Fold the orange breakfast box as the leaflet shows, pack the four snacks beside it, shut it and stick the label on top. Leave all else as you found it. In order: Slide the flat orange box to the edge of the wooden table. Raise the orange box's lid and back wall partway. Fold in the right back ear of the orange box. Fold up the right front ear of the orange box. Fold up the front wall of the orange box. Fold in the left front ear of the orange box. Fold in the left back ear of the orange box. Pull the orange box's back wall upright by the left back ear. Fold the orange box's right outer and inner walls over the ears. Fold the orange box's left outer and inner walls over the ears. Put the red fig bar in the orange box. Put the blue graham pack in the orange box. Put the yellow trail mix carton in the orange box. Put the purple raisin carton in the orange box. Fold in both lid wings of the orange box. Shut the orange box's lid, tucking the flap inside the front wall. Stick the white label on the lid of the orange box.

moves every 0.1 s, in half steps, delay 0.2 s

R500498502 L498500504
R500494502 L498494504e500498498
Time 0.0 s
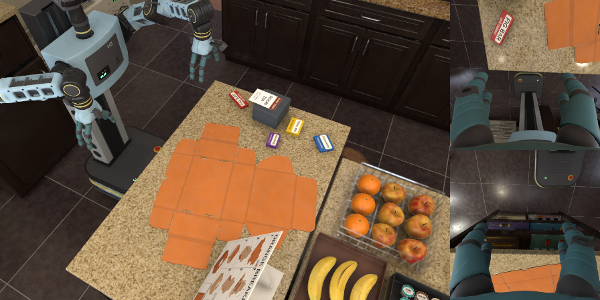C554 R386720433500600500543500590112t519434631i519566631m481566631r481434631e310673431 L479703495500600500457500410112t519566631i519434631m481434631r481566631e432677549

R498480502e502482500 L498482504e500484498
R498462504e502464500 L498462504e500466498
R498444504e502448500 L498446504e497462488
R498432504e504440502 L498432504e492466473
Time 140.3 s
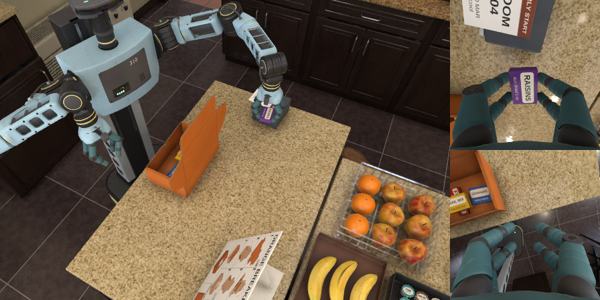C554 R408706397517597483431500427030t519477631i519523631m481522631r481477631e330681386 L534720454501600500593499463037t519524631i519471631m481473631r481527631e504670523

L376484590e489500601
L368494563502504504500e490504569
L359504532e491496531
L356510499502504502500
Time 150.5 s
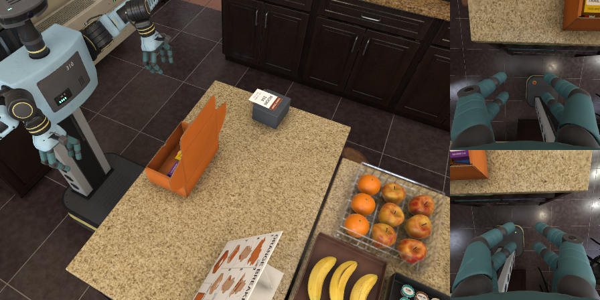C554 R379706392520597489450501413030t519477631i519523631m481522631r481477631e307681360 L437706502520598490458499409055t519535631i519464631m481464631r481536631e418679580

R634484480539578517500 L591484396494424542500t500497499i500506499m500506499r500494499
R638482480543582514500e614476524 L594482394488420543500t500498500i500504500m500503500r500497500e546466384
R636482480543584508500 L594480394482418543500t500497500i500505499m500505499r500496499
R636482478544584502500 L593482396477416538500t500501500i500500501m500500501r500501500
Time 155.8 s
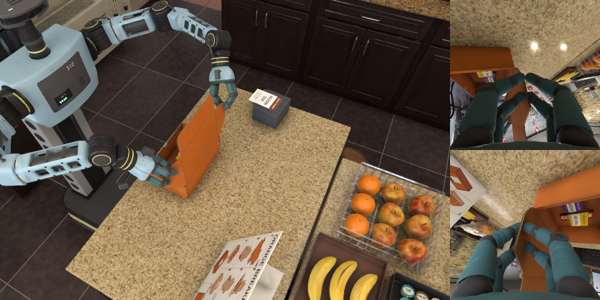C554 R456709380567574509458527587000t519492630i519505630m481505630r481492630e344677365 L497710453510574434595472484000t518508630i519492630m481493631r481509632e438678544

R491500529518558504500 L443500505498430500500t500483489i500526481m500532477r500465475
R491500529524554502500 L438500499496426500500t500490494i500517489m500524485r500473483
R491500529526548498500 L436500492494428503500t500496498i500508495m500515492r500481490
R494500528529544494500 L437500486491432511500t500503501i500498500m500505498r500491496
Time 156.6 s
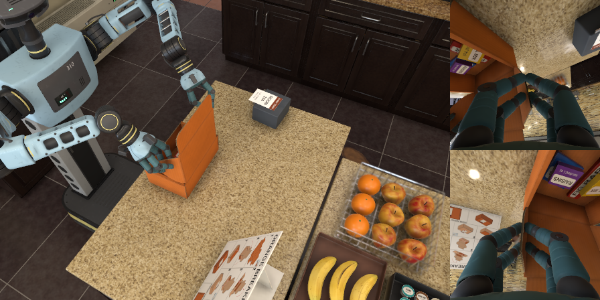C554 R453709390562576482524503597000t519493629i519505630m481505630r481493630e348671369 L480711452550574455580480557000t518509629i519492628m481495630r481510632e432664550

R494506522522516474500 L453510468458460522500t500476485i500533475m500536471r500459469e503500484
R492508519517510471500t499523486i500462469m500463470r500536472 L459514468454468518500t500480488i500528479m500534473r500461471
R490510517513504471500 L462518473455478510500t500487493i500519487m500527481r500469480e515540509
R486510517509500471500 L466520477458486502500t500494497i500510494m500519489r500478488e534612519
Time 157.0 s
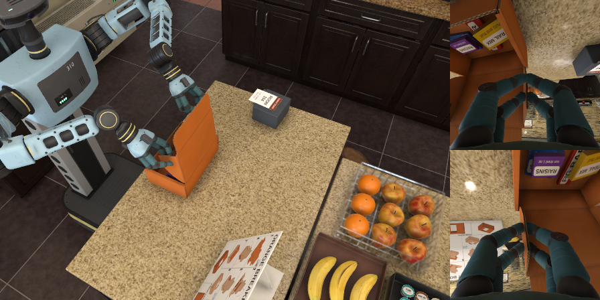C554 R453710393567572484536487593000t519494629i519506631m481506631r481494629e347671368 L473712448553572455565500576000t518506628i519496627m481496630r481508631e432664548

R485512515505494468500e466544475 L473520486458494494500t500500501i500501499m500511495r500487494e538674529
R482516517501490464500t500522487i500461467m500461468r500534473e459572468 L482524498459500486500t500505502i500494502m500504498r500495498e523694538
R479520514497484462500e457606468 L487530511462506479500t500505502i500494502e497670552
R473524512492480459500e444612473 L488536517466514471500i500495502m500506497r500494498e477634558
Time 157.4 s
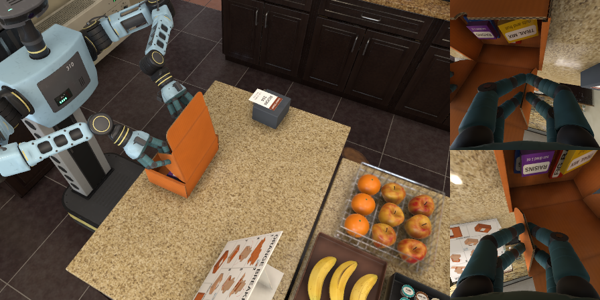C554 R451711395578561487534476591000t518494629i519506631m481507631r481495629e342676365 L467715443556561444557521580000t518507628i519495627m481494631r481508631e436677550

R471526508487478461500e441600481 L488536519473520468500t500493497i500509496m500518491r500483492e467598559
R478522504487480467500t500521488i500461467m500460466r500533475e451572490 L492532517483520470500t500481490i500526484m500533478r500469480e470564550
R484518503488484477500e462550495 L491526511490518475500t500475484i500534474m500541467r500461469e473554534
R488516503490488481500m500461467 L484518499496518480500t500480488i500528479m500539469r500463472e467592513
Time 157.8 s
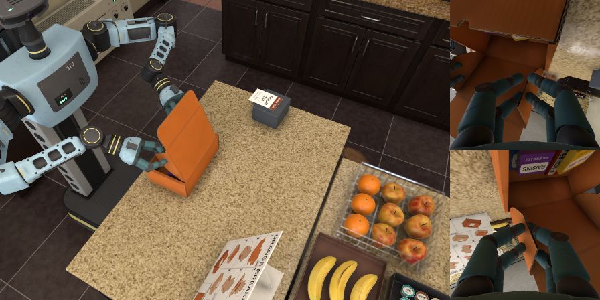C554 R448715397590542493520473594000t519494628i519506631m481507632r481495628e333692360 L464719444559541430565528571003t518510629i519491628m481492632r481507631e434702559

R490514503489488483500 L494518505496514482500t500487492i500520486m500532477r500470480e445634507
R488516503487484485500t500520489m500460465e472546502 L503522516498514480500t500493496i500512493m500525485r500478487e433632514
R488518503483482484500e467572507 L508524525498514478500t500499500i500503499m500516492r500486494e434598522
R490514501485486489500e473570510 L506520521500512480500t500505503i500493503m500506497r500496499e454554520
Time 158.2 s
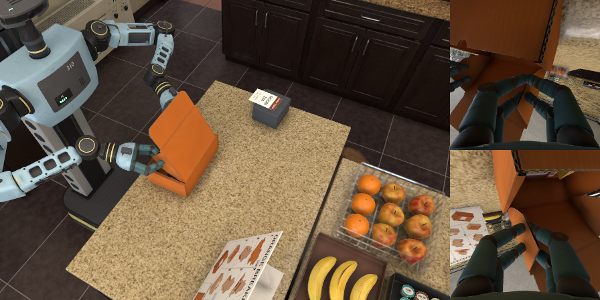C554 R446717397595531498510478597000t519495628i519506632m481507632r481495628e327699359 L463723445556530423574522563000t518506627i519496626m481493632r481507630e429715563

Lt500505502
R496502500496496496500 Lm500507497
Rt500520490i500461466m500460466r500532477 Lt500493496i500511494m500521489r500482491
R498500502 Lt500483490i500527482m500534476r500469479
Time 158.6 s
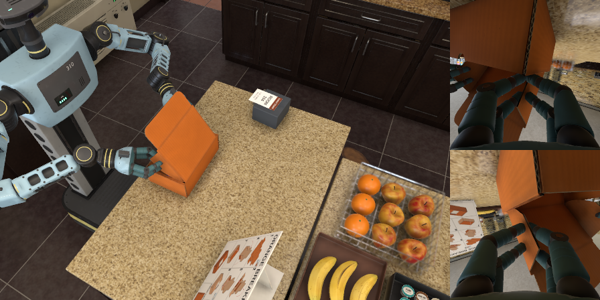C554 R444720397597525503501486599000t519495628i519506631m481507632r481495628e323709360 L463725448554523419580514558002t518509629i519491628m481491632r481507631e420728566

Lt500477486i500534474m500541467r500462470
Li500530477
Rt500519490i500462467m500461468r500531478 Li500530478
Rt500509496i500479487m500478487r500516491 L498500500t501479488r500464472
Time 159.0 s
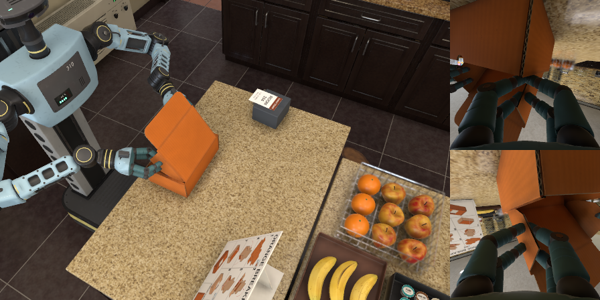C554 R444720397597525503501486599000t519494628i519506631m481507632r481495628e323709360 L464726448555523419580514558000t518506627i519496626m481493632r481505629e420728566

Rt500499500i500501500m500501500r500499500 L498502500500502498500t501478488e496508498
Rt500498500i500502500m500502500r500498500 L498504502i500530478e490516497
R496498504t500495500i500504499m500504499r500496500 L498506502498504496500i500531477e482526496
R487496507t500486502i500514499m500514499r500487501e492510503 L498508502498504496500e480528496
R477492514500498500500t500470502i500529498m500528498r500471501e484514503 L498508502498502496500i500532476e480526496
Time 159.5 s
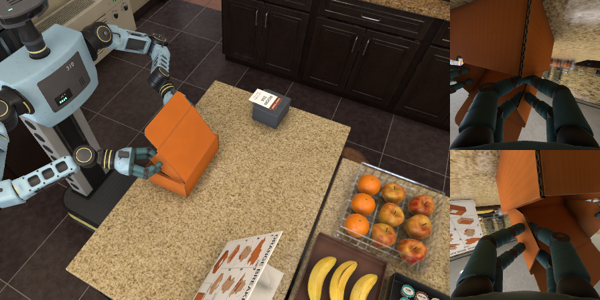C554 R444720397597524503500486599001t519492628i519510632m481510632r481492629e323709360 L464726448554522419581513558000t518505628i519495627m481493632r481506629e418730566

R460484517498496502500t500465501i500525499m500524499r500469501e470512501 L498508502500502496500t500478487i500533476e486518497
R444476517496494502500t500482501i500516500m500515500r500481501e456500500 L496508502
R432460502487488507500t500497501m500505500r500493501e436468494 L496508502500502498500
R423444481479480512500i500501500 Li500534474
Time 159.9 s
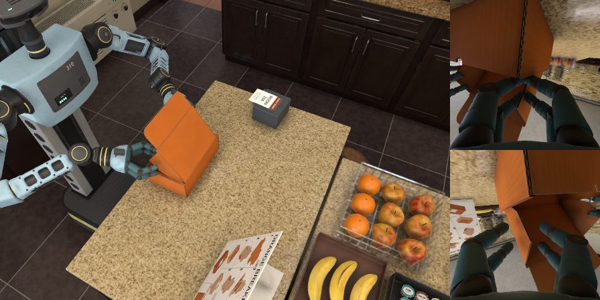C554 R440718399597525504499486599054t519462631i519533631m481533631r481468631e320711360 L464726448554521419581511557000t518504628i519495628m481493631r481506629e416733565

R437422462468470521500t500504500
R460402454460460525500 Lt502479486
R493380461453452530500 L498506500
R530364481449444532500
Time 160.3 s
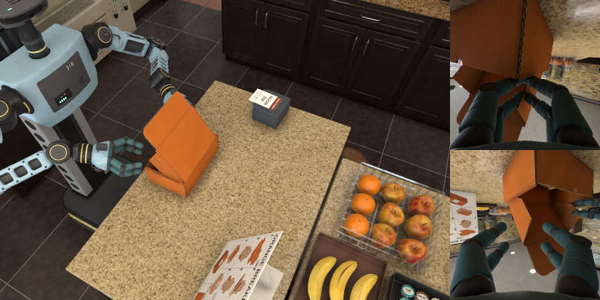C554 R428707395592536513485502599054t519465631i519535631m481535631r481465631e307699359 L464726449554520418582511557000t517504628i519495628m481493631r481506629e416734565

R557362509445438535500
R577376539445438535500
R588402568445442535500
R598428595447446532500
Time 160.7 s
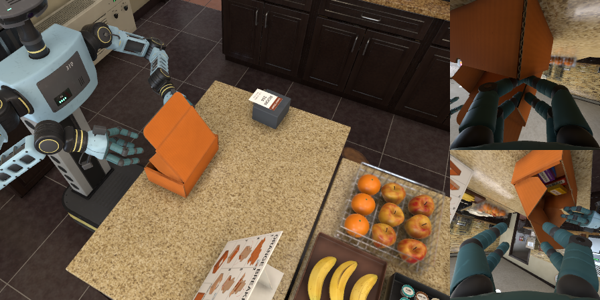C554 R435686394576558527452524584054t519465631i519535631m481535631r481465631e330692359 L464726448554520419582510557000t517504628i519495628m481493631r481506629e416734565

R605452614449452530500
R606470622454456526500
R598488619460464523500
R585508612471476515500
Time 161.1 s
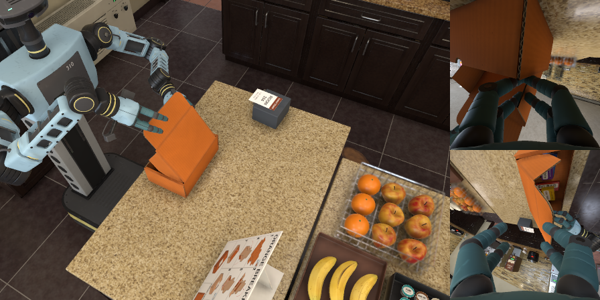C554 R449677408557577529427532560054t519465631i519535631m481535631r481465631e354680370 L464726448554520419582511557000t517504628i519495628m481493631r481506629e416734565

R568526600481486508500
R551538583
R537536561
R523528538
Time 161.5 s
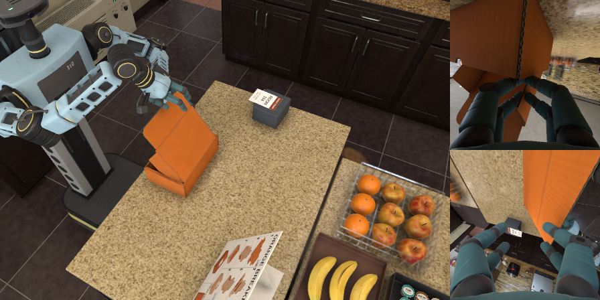C554 R463679429545586523415533542054t519465631i519535631m481535631r481465631e375669397 L464726448554520418582511557000t517504628i519495628m481493631r481506629e416734565

R512516521
hold
hold
hold
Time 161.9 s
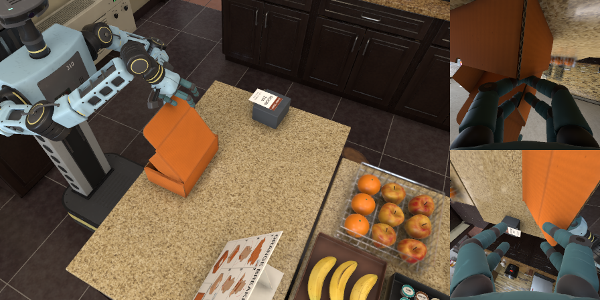C554 R466683434545586523416534542054t519465631i519535631m481535631r481465631e377670400 L464726448554520418582511557000t517504628i519495628m481493631r481506629e416734565

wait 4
R498500498
hold
hold
R482508504
R465518511
R452532518500502498500
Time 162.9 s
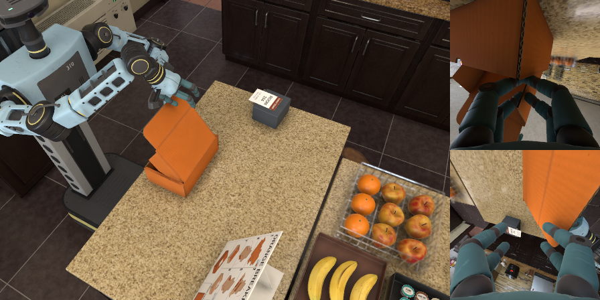C554 R467683434546586523416534542054t519465631i519535631m481535631r481465631e377670400 L464726448554520418582511557000t517504628i519495628m481493631r481506629e416734565

R452540518
R460548519500500500500
R469552513i500506501
R479556508i500509501
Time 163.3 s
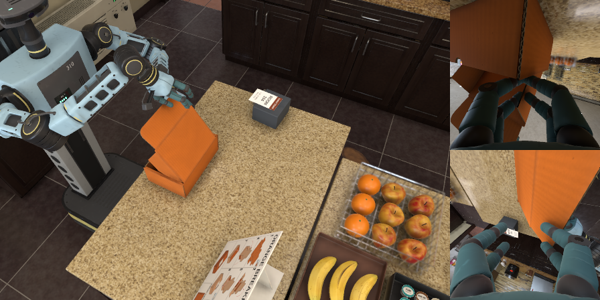C554 R461687436547585522417535543049t519465631i519530630m481535631r481465631e374674392 L464726448554520418582511557000t517504628i519495628m481493631r481506629e415734565

R488558505i500512502
R498560500i500515502
R504558496i500516502
R513554493i500516501
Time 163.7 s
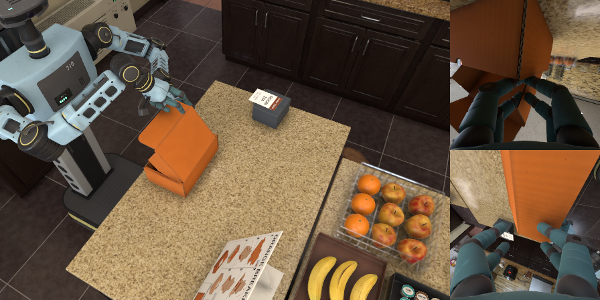C554 R457696438547585522417535543046t519465631i519527630m481535631r481465631e372680387 L464726448554520418582511557000t517504628i519495628m481493631r481506629e415734565

R517546491
R519538490
R517528489t500501500m500498500r500502500
R513518493t500506500i500491500m500492499r500508499
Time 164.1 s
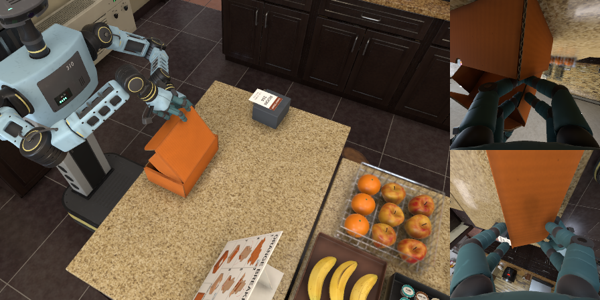C554 R459705437546586522416534542062t519464631i519542631m481535631r481465631e372684386 L464726448554520418582511557000t517504628i519495628m481493631r481506629e415734565

Rt500511499i500482499m500485497r500515497
R502506498t500514497i500475497m500480495r500520495
Rt500510498i500480498m500489497r500512497
Rt500505499i500493499m500499500r500506499
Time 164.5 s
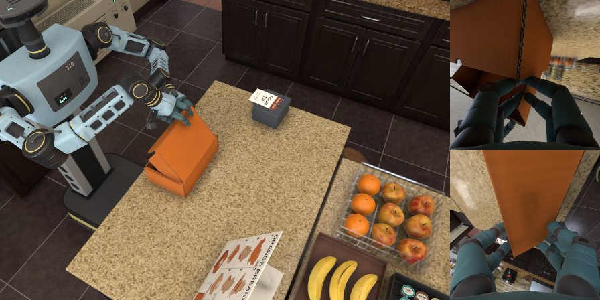C554 R460707436546586522416534542061t519466631i519543631m481529631r481469631e373684387 L464726448554520418582511557000t517504628i519495628m481493631r481506629e416734565

Rt500501500i500503500m500508502r500501500
Rt500499501i500507501m500511503r500497501 Lt501479487
Ri500507501m500510502r500497501 L500500500502500504500t501484491i500528481m500533476r500470479
R500504500t500500501i500506500m500507501r500497500 L500496500503500508500t501498498i500510495m500514491r500489493
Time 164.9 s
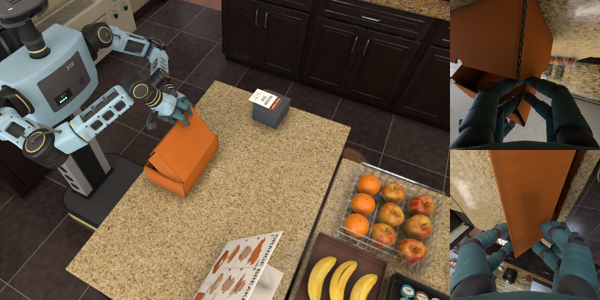C554 R461707436547586522416535543047t518468630i519531630m481521629r481472630e373684387 L464726448554520418582511557000t517504628i519495628m481493631r481506629e415734565

Ri500504500m500505500r500498500 L498490502505500508500t501511503i500492502m500494499r500507501
R502506498t500501500r500498500 L492488503505500508500t501513503i500488503m500490500r500512502
R502506498m500503500 L475484512504498504500m500489500r500513502
R500506500498500496500t501500500 L458482522t501508501r500511501
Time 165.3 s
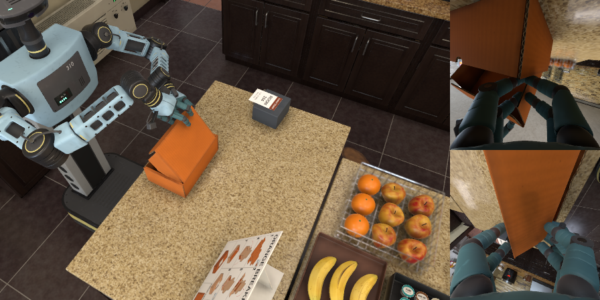C554 R461707436547586522416535542056t518465631i519538631m481530631r481468631e373684387 L464726449554523419581513557000t517506628i519494629m481492631r481507629e417733565

R498512500497500494500 L466480547t501503500r500504500
R494520501495500490500t500499500 L488484571t501500500i500499500m500495500r500499500e471456576
R490528505495500488500r500499500 L511490581e463450581
R483534509493500485500 L523496576m500501500e464450571
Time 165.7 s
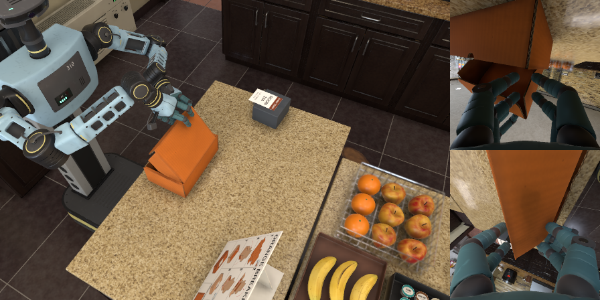C554 R461708436548585521417536542058t519466631i519540630m481533631r481467631e372685386 L459723454554526420580513558019t518518631i519483631m481482631r481520631e414729572

R481540508493500485500 L522498552e474464548
R479546508493500487500 Le488478525
R481550506493500489500t500502500i500498500m500499500r500502500 L503500508
R481552508495500490500t500504500i500495500m500497500r500504500
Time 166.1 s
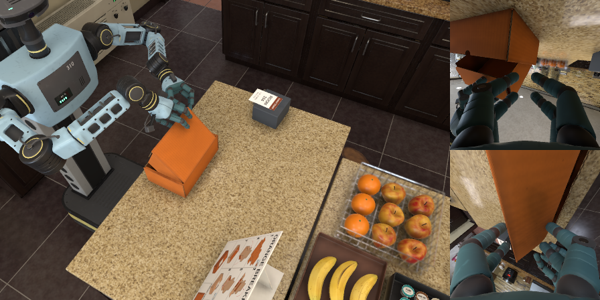C554 R459713437554582518420543541059t519464631i519540631m481533631r481467631e370688383 L462722465554526420580514558018t519517631i519483631m481482631r481517631e410723581

R488542505497500492500t500506499i500492500m500494499r500506499
R492528501i500491500
R498518500t500504500i500494500m500498500r500502500
Rt500505500i500498500m500502500r500499500 L500500500
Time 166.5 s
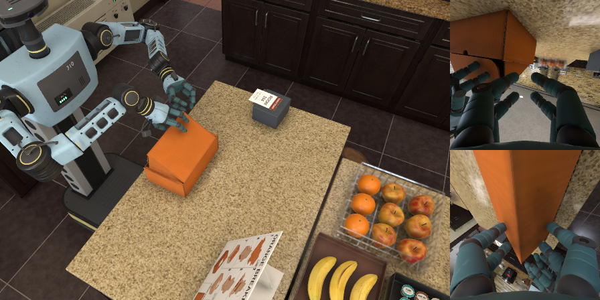C554 R456721439560579515423551539060t518464631i519540631m481529630r481470631e367691379 L462722466554526420580513558017t519517631i519483631m481483631r481517631e409722582

Rt501505500i500500501m500503501r500499500
Rt501507500i500499501m500501501r500501500
R502512496t501509500i500497501m500498500r500505500
Rt500510500i500495500m500495499r500507499
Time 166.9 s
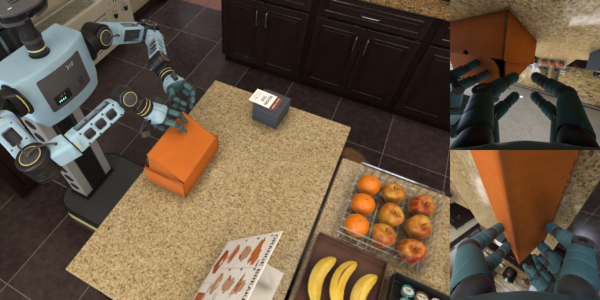C554 R455721439560578515423551539061t518461631i519539631m481530631r481468631e367692379 L462722466554525420580513558017t519517631i519483631m481483631r481517631e409722582

Rm500496499
hold
Rr500505499 L500500496
Rt501508500i499496500m500501501r500503500
Rt501507500i499497500m500502501r500502500
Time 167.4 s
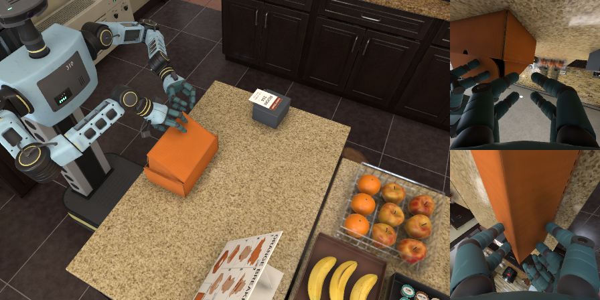C554 R455721439560578515424551539061t518462631i519539631m481526630r481469631e367692379 L462722466554526420580513558017t519517631i519483631m481483631r481517631e409722582

Ri499498500m500503501r500501500
Rt500506500i499498500m500503500
Ri499498500r499501500
Ri499497500m500501500r499502500
R502512496503500508500t500504500i500499500r500501500 L504500500508502501500t500510500i500490500m500491500r500509500
R502514498510500521500t500501500i500499500m500499500 L514498505526506504500t500515500i500485500m500485500r500515500
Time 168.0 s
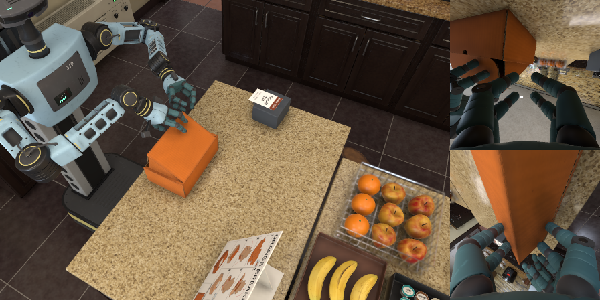C554 R455721439560578515424551539061t518461631i519539631m481529631r481468631e367692379 L463722466554525420580513558017t519517631i519483631m481483631r481517631e409722581

R500516498515500531500t500499500i500502500m500501500r500498500 L529496515547508508500
R496522502519500538500t501497500i500504500m500503500r500496500 L542492522571512514500
R494530501521500538500r500497500 L550490528583516511500
R494536503521500538500t501502501i500501500m500503500 L555488533584524503500m500499500
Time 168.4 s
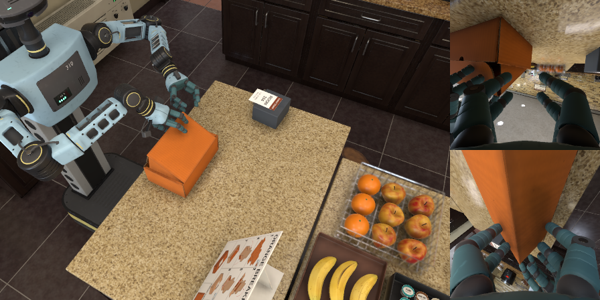C554 R455721439550584520418539542068t517455630i519540631m481530631r481465631e369691381 L467723468550545426582504557045t519531631i519470631m481469631r481531631e416714580

R494542501521500538500i500499500 L565488540573530486500
R498548500519500538500i500495500m500497500r500506500 L582492551559534463500
R498552500517500536500t502516503i500490500m500491499r500514500 L599494561545538442500
R502558500513500531500 L609498566536540427500
